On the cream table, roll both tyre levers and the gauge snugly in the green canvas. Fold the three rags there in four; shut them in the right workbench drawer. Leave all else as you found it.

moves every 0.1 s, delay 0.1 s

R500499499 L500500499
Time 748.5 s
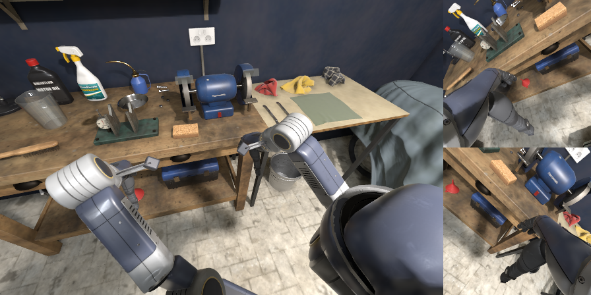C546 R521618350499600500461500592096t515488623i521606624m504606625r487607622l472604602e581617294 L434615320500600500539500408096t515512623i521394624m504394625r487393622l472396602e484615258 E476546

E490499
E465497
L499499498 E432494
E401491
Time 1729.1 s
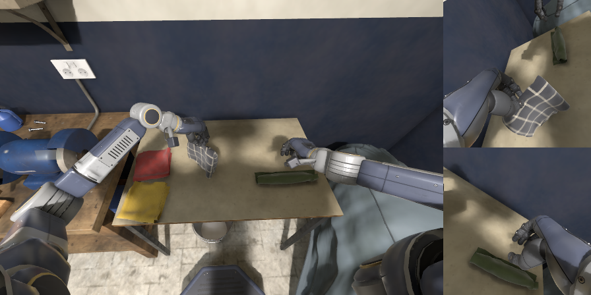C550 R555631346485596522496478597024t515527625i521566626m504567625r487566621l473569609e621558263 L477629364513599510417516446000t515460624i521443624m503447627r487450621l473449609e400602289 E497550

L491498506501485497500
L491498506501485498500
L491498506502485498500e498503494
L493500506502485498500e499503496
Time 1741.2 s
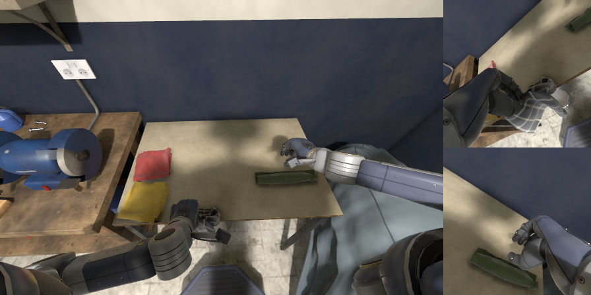C550 R555632346485597522496478597024t515527625i521566626m504567625r487566621l473569609e621559264 L475652297500600502505502400000t515460624i521443624m504447627r487451621l473449609e400622259 E497550

L500529497497500499500
L499523504495500499500
L499517511494500499500
L499515514493500499500
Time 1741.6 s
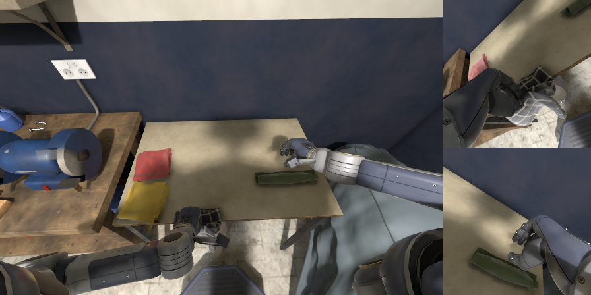C550 R555631346485596522496478597024t515527625i521566626m504567625r487566621l473569609e621559264 L475663298501600496505496400000t515460624i521443624m504447627r487451621l473449609e399621258 E497550

L499514515493500500500
L499510518493500500500
L498506521493500500500
L498504523493500499500
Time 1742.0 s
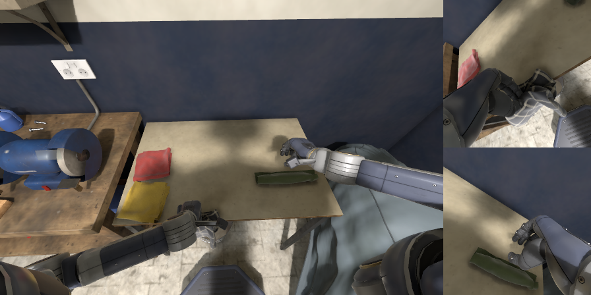C550 R555631346485597522496478597024t515527625i521566626m504567625r487566621l473569609e621559264 L475669305501599485505485401000t515460624i521443624m504447627r487451621l473449609e403624258 E497550

L498503523493500499500
L498503523493500499500
L498503523494500500500
L498503522494500500500
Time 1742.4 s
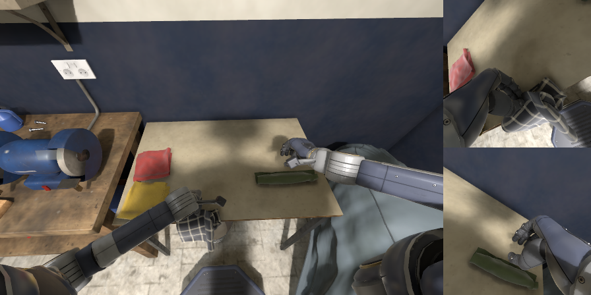C550 R555631346485597522496478597024t515527625i521566626m504567625r487566621l473569609e621559264 L474670315502596474505474404000t515460624i521443624m504447627r487451621l473449609e409626262 E497550

L497502520494500499500
L497501520494500499500
L498500519494500500500
L499500511
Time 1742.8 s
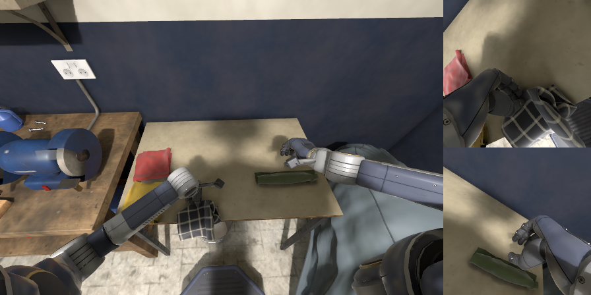C550 R555631346485596522496478597024t515527625i521566626m504567625r487566621l473569609e621559264 L473671324502593464505464407000t515460624i521443624m504447627r487451621l473449609e412624271 E497550

hold
hold
L500499499500500499500
hold
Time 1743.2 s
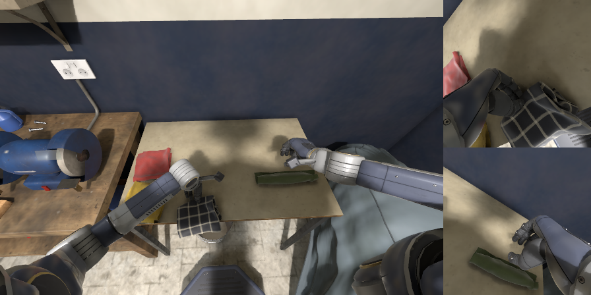C550 R555631346485596522496478597024t515527625i521566626m504567625r487566621l473569609e621559263 L473671326502593462505462408000t515460624i521443624m504447627r487451621l473449609e412623272 E497550

hold
L499500499
hold
hold
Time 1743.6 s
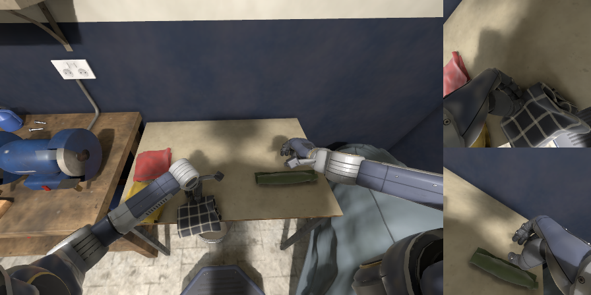C550 R555631346485596522496478597024t515527625i521566626m504567625r487566621l473569609e621559264 L473671326502592462504462408000t515460624i521443624m504447627r487451621l473449609e412623272 E497550

hold
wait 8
L499500508498501500500
L498501517497502500500
L498501521496502500500
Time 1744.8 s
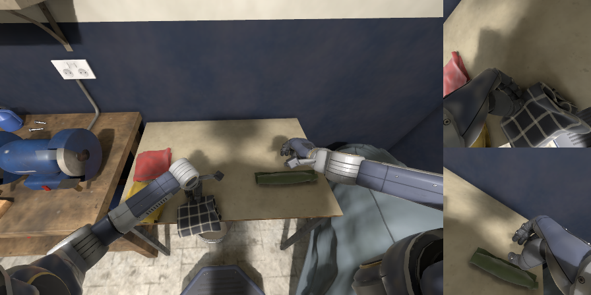C550 R555631346485596522496478597024t515527625i521566626m504567625r487566621l473569609e621559264 L473671330502591460503460409000t515460624i521443624m504447627r487451621l473449609e413622276 E497550

L498501521496502500500
L498501520496503500500
L499501519496503500500
L499500518497502500500
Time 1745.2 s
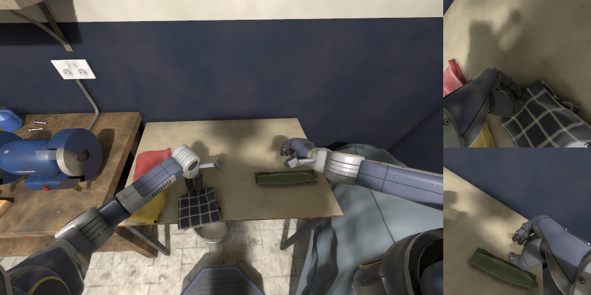C550 R555631346485597522496478597024t515527625i521566626m504567625r487566621l473569609e621559263 L473672339499588453500453412000t515460624i521443624m504447627r487451621l473449609e415617285 E497550

L498500517498501500500
L498501516498501499500e505489515
L499501515498501499500
L498500516498501500500
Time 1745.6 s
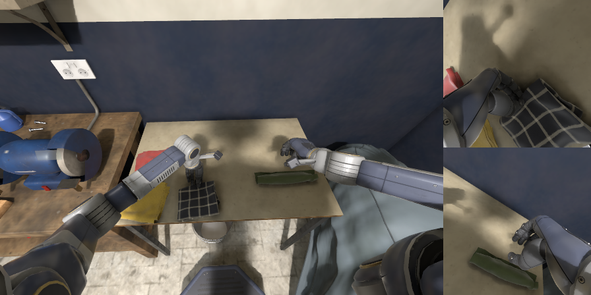C550 R555632346485596522496478597024t515527625i521566626m504567625r487566621l473569609e621559263 L472672345499587450498450413000t515460624i521443624m504447627r487451621l473449609e418613291 E497550

L498500516497501500500
L499500516497501500500
L499501514498501500500
L499500508
